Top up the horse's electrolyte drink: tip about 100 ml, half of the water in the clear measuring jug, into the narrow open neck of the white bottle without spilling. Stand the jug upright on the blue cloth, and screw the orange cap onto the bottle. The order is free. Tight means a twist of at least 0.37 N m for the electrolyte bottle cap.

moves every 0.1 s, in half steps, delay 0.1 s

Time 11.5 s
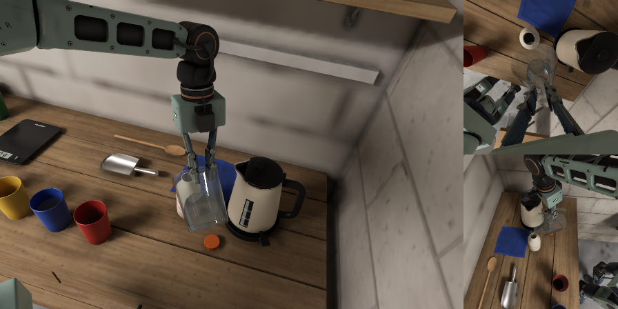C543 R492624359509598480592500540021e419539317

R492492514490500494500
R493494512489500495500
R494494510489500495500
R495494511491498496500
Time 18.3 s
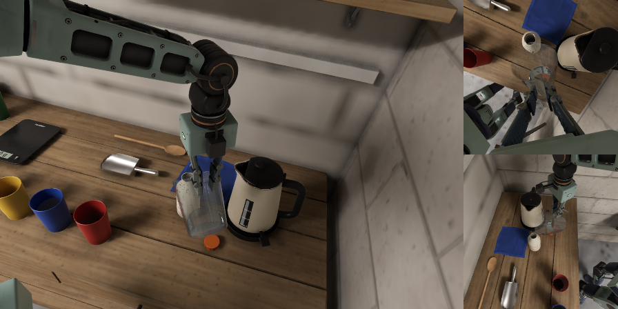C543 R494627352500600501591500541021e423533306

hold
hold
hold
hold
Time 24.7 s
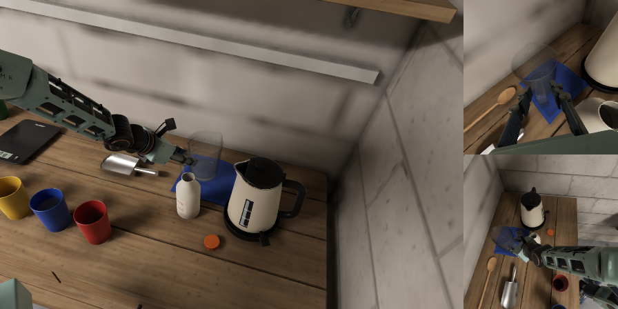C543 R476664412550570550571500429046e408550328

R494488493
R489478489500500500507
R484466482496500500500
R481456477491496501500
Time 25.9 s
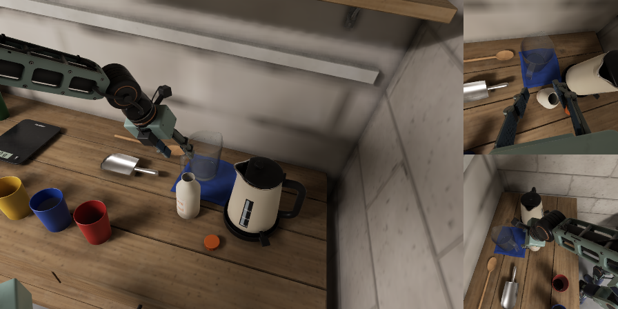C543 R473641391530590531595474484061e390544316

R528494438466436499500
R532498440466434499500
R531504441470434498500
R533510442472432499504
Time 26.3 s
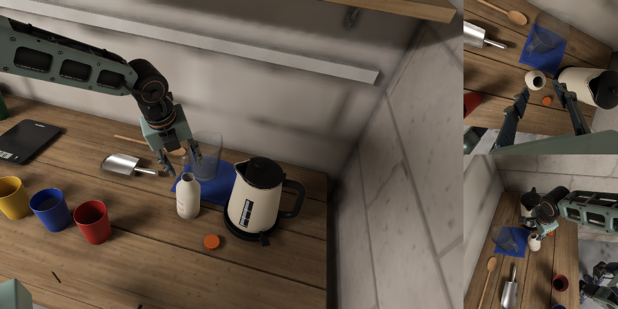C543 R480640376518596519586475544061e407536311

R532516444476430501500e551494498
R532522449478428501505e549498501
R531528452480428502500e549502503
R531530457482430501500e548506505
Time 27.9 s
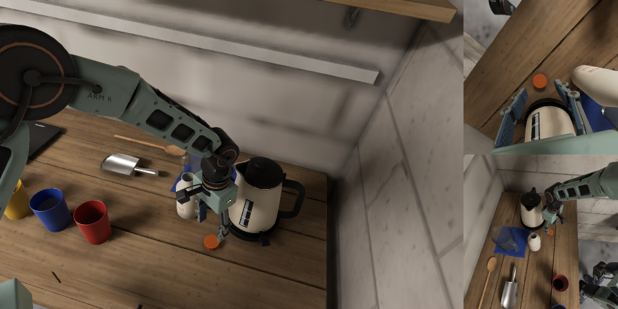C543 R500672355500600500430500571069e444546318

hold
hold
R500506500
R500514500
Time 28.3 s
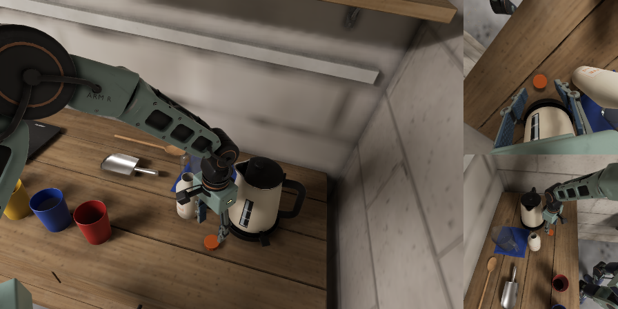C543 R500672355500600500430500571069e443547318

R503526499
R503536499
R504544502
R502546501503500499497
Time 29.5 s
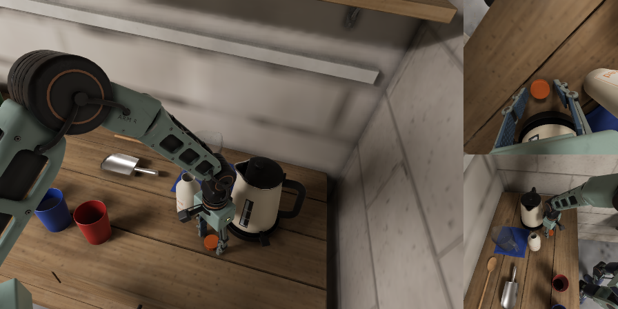C543 R501689355500600500430500571065e450556324

R500500500500500500460
R500500500500500500460
R500500500500500500460
R500500500500500500460
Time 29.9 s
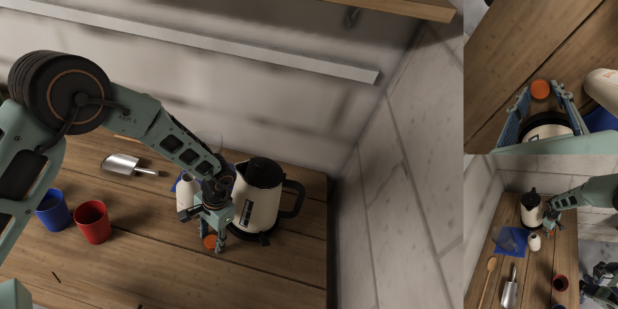C543 R501689355500600500430500571045e450556324

R500500500500500500490
R500500500500500500490
R500500500500500500490
hold
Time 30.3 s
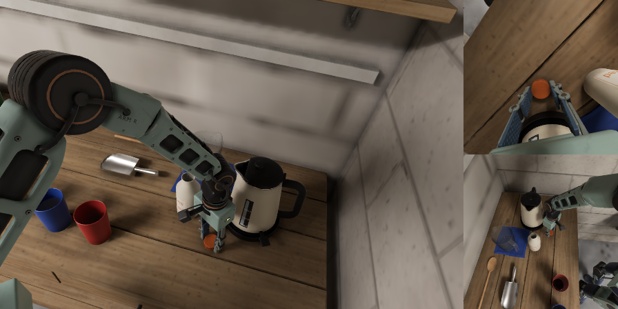C543 R501689355500600500430500571044e450556324

hold
hold
hold
R500490500500498500500
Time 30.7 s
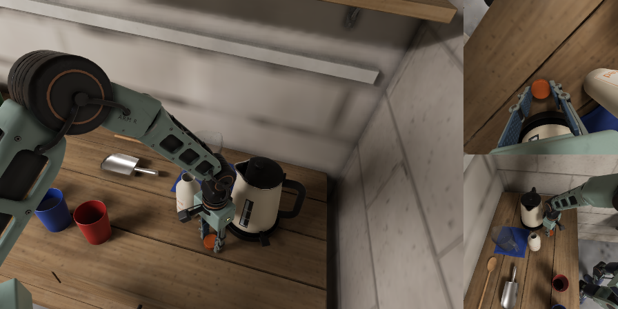C543 R501689355500600500430500571044e450556324

R500476500500496500500
R497458503500492500500
R496440505500486500500
R494420510500478500500
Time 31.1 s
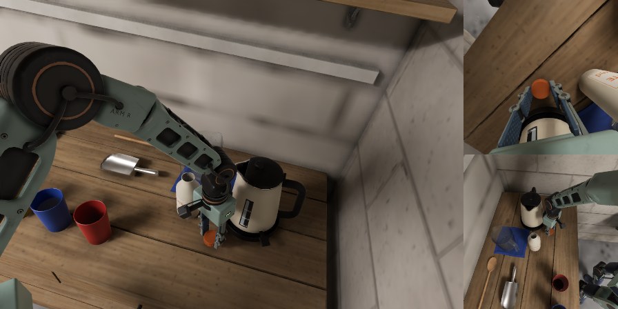C543 R500683356500600501426500568044e448553322

R489408515500470500500
R484404522500460500500e469460470
R481404529497450501500
R476408536497440501500
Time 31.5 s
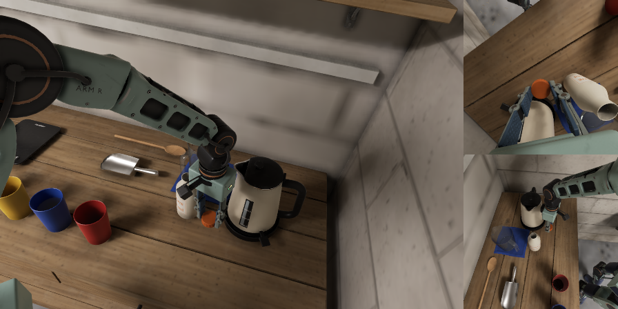C543 R497660360501600501409500541044e441541313

R473418539500434500500
R470434540500430500500
R469444543499426502500
R471458544497424501500
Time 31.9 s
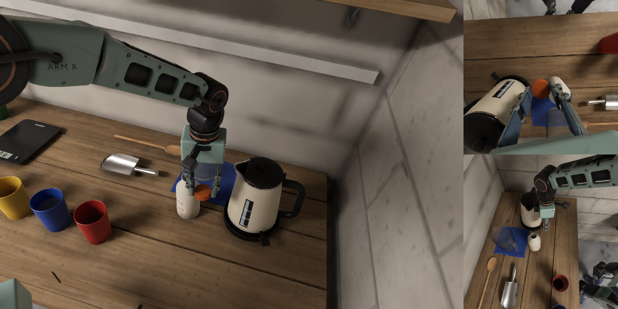C543 R491645368501600501400501496044e439538309

R472468540500424500500
R474478537500424500500
R475484533500424500500
R479492530500424500500e501506507
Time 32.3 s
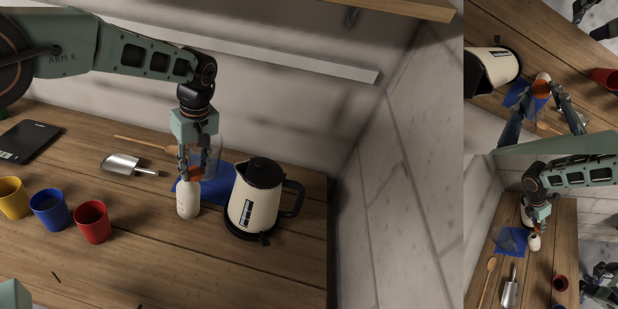C543 R486638376501600500419501441044e439537308

R480498526500424500500
R484502522500424500500
R489506515500430500500
R494506510502440501500
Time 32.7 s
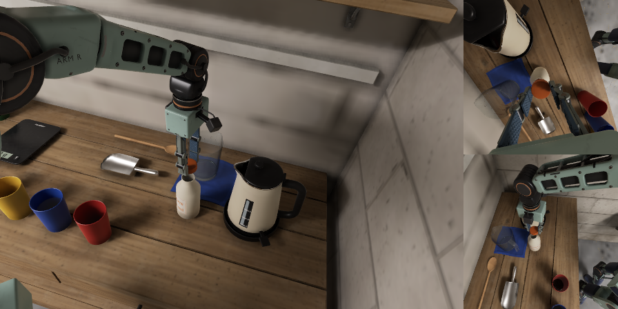C543 R481638382501600500470500405044e441539310

R494504508502452501500
R496504505500468500500
R498504504500478500500
hold
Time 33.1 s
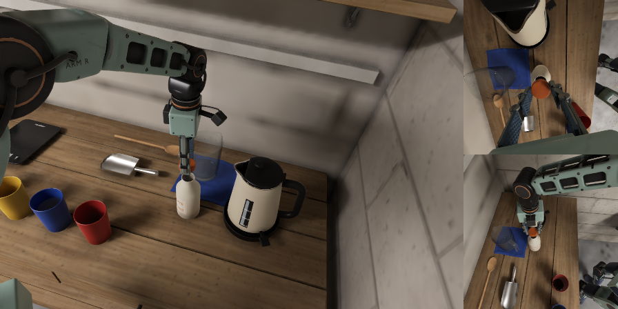C543 R480639383501600501498501400044e443539310

R501500498500498500500
hold
hold
R502504501
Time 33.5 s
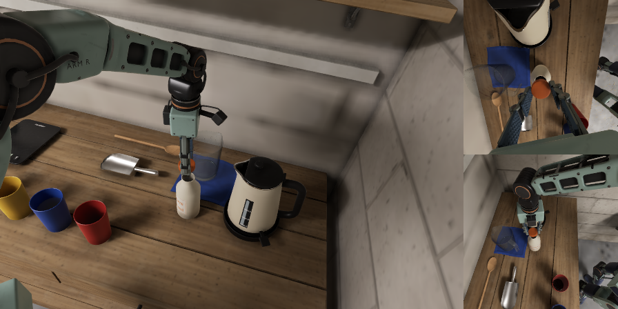C543 R481639383501600501499501400044e443539309

R502512501
R503522499
R503530499
R503530499
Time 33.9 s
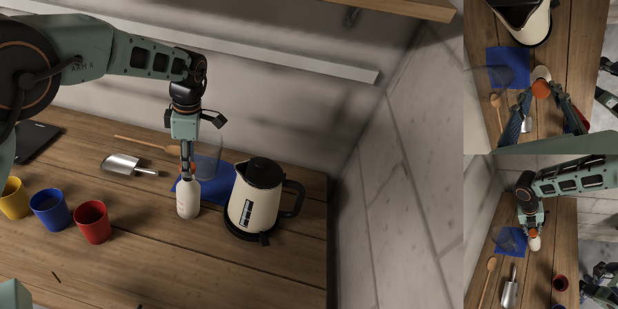C543 R481643383501600501499501400044e444540310

R503526499
R502518501
R500514500
R500512500
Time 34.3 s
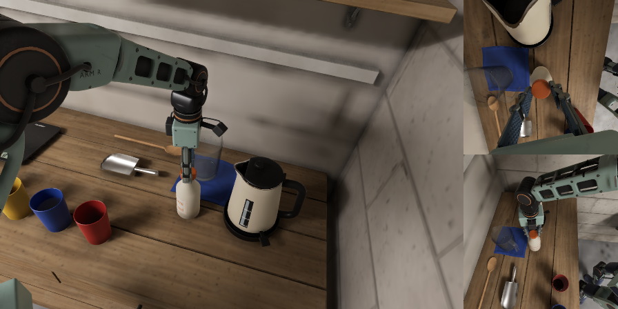C543 R482648383501600501499501400044e445542312

R500510500
R500508500
R500506500
hold
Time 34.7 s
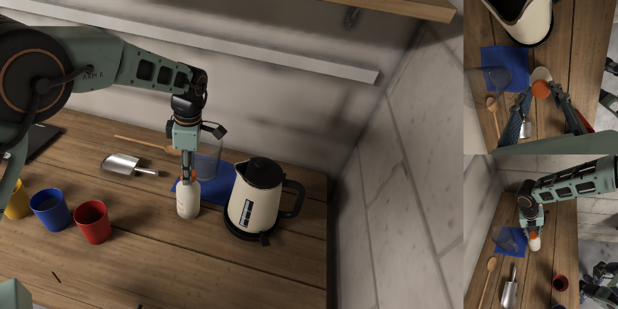C543 R481650383501600501499501400044e445542312

hold
hold
R500502500
R500508500
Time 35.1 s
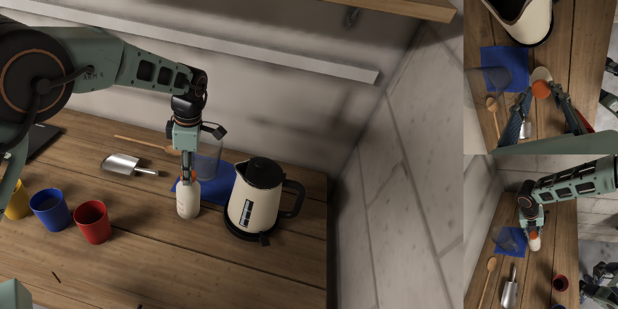C543 R481650383501600501499501400044e445543312

R500514500500512500500
R500514500500532500500
R500514500500556500500
R500518500500578500500
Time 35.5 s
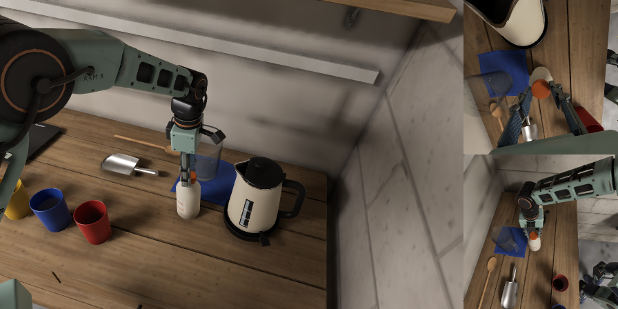C543 R482652383501600501482501402044e445543313

R501518498500590500500
R501520498500594500500
R501520498499594502500
R501522498499594502500
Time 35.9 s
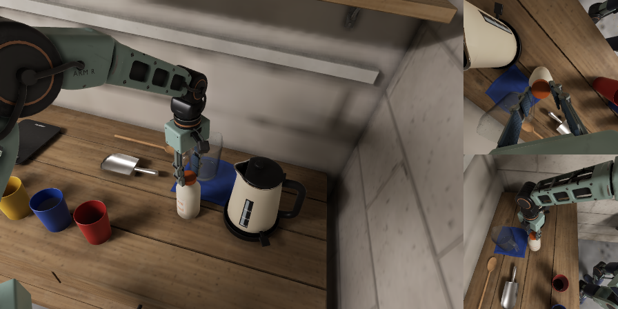C543 R481652383500600501425501434044e441543316

R501522498499592502500
R501522498499594502500
R501522498497594501500
R499522497497594501500
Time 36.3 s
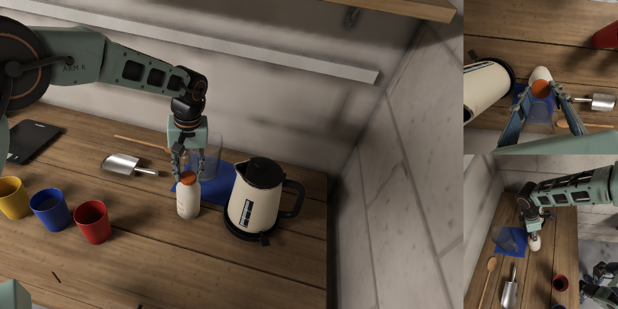C543 R481652383500600501400500506044e436544319

R499522497498596499500
R499522497500594500500
R499522497500592500500
R501522498499594502500
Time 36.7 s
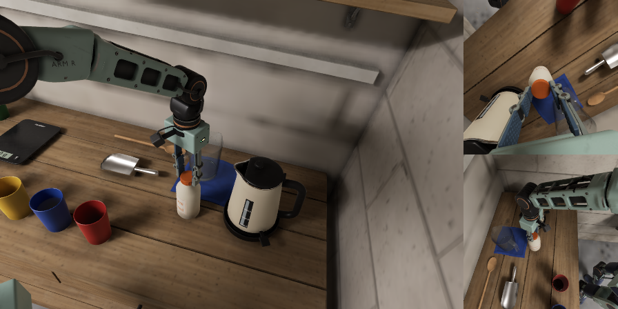C543 R481652383501600501422500563044e433545320

R501522498499594502500
R499522497499596502500
R500522496501596503500
R499522497501594503500
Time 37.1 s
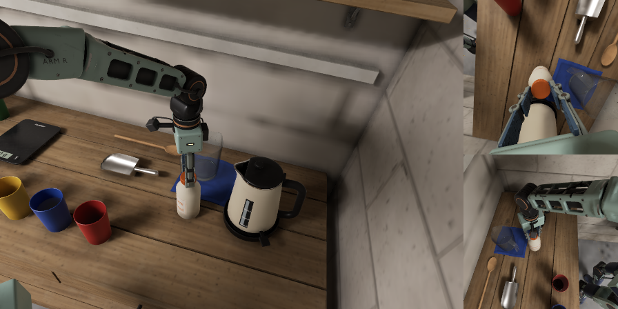C543 R481652383500600500482500598044e428546323

R499522497499594502500
R498522499499592502500
R499522497499594502500
R497520497499588502500
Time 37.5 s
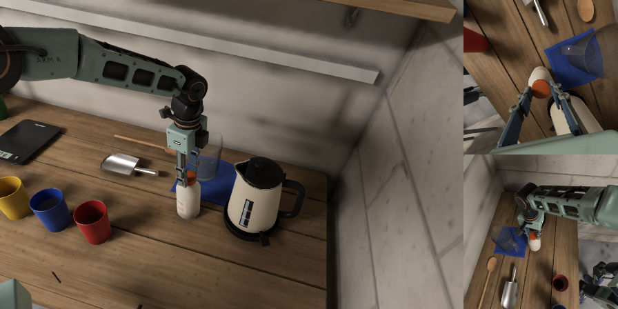C543 R481653383499600501550500587044e425549326

R497520497497576501500
R496522498497560501500
R496522498499542502500
R496522498499526502500
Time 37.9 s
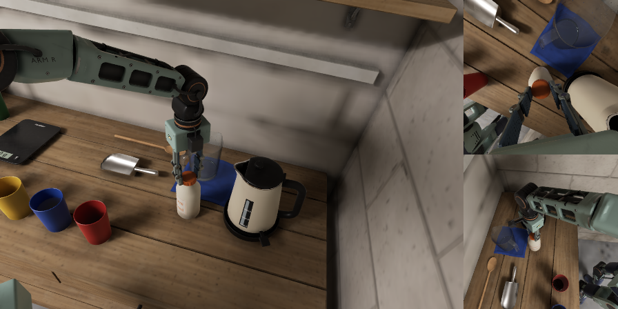C543 R481653383499600501586500551044e421551328

hold
hold
hold
hold
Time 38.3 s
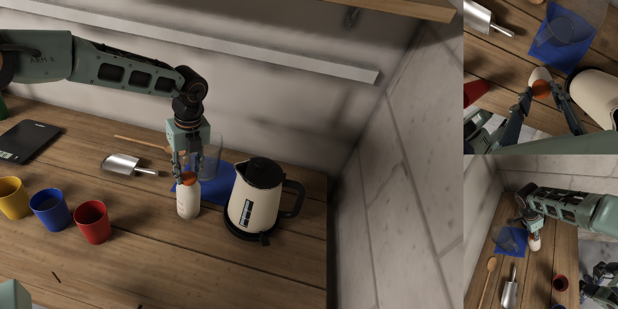C543 R481653383499600501590500544044e421551329

hold
hold
hold
hold
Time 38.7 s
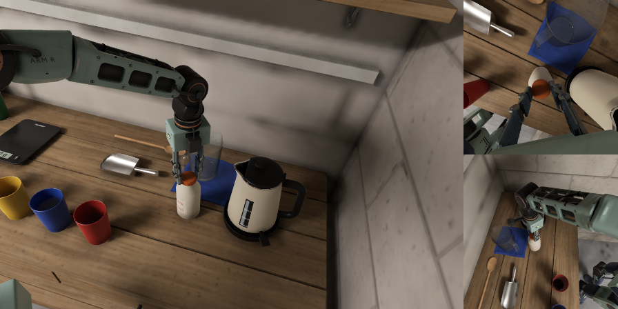C543 R481653383499600501590501544044e421551329

R496514498
R496508498
R496504498
R496500498497500501512
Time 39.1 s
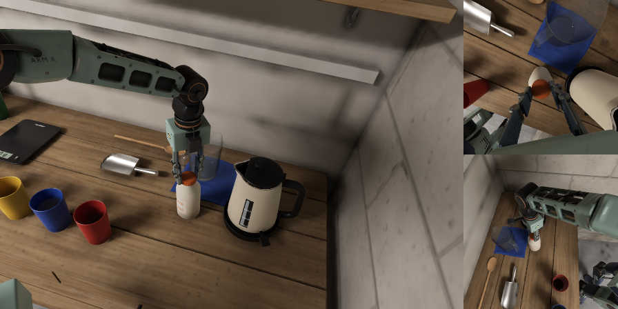C543 R481653383499600501590501544044e421551329

hold
R499500502500500500500
hold
R500498500
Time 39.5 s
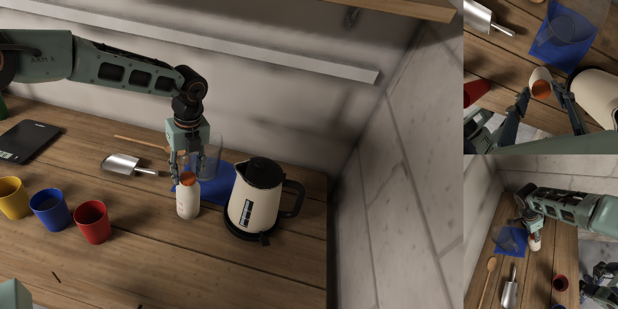C543 R481653383499600500590501544056e420551329

R500490500
R502482501498500499500
R502476501
R500480500498500499500
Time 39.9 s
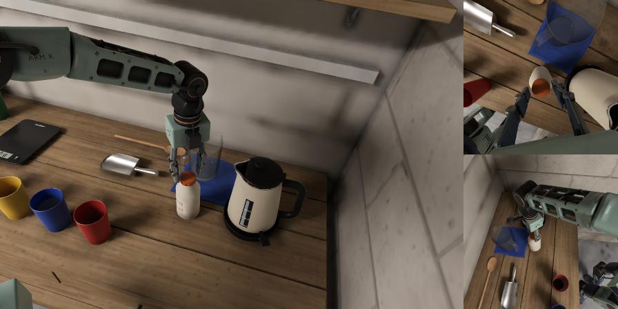C543 R481650383499600500590501544056e420550328

R500488500
hold
hold
R500500500500500500471
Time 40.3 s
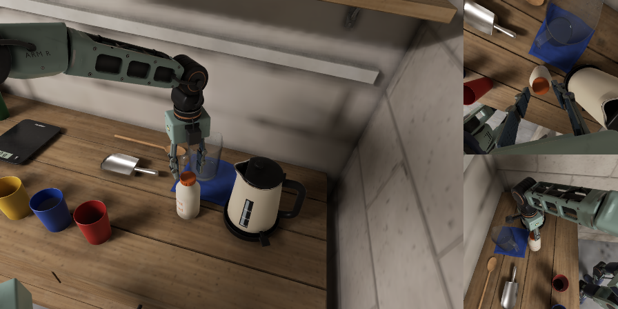C543 R481647383499600499590501544056e420550328

hold
hold
hold
hold
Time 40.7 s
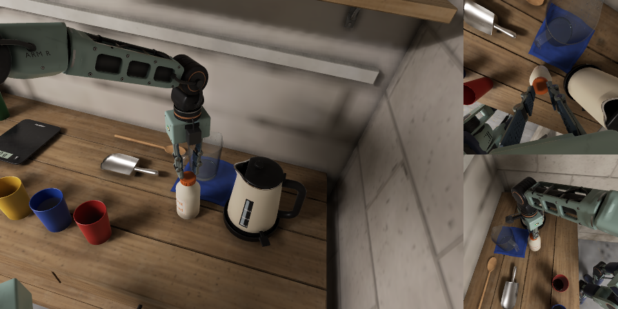C543 R481647383499600499590501544027e420550328

hold
hold
hold
hold
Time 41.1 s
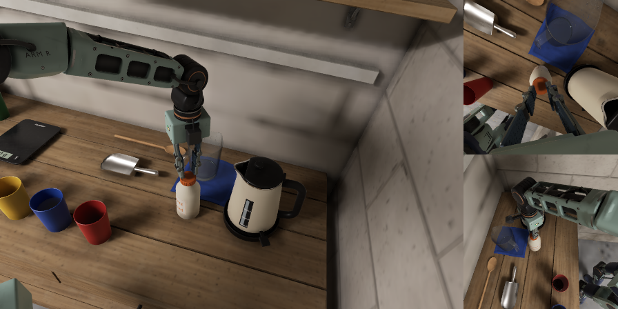C543 R481647383499600499590501544027e420550328

R500504500
R500508500
R500512500
R500514500
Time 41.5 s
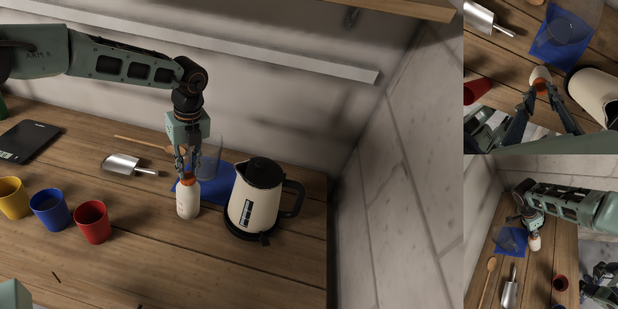C543 R481648383499600499590501544027e420550328

R500514500
R500514500
R500518500
R500524500
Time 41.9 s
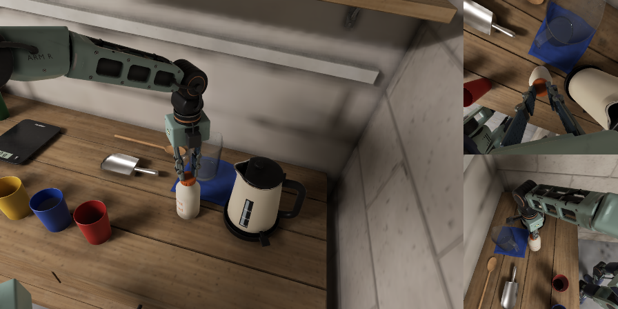C543 R481650383499600500590501544027e420551328

R500530500
R500536500
R498540499497502501500
R498542499497510501500
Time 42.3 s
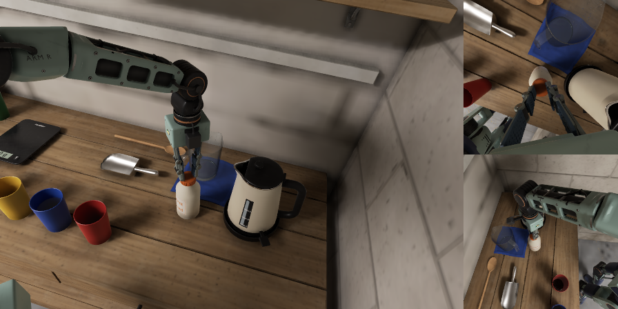C543 R481650383500600500590500543028e421551329

R498544499497518501500
R498544499496520500500
R498544499496520500500
R499546497497520501500
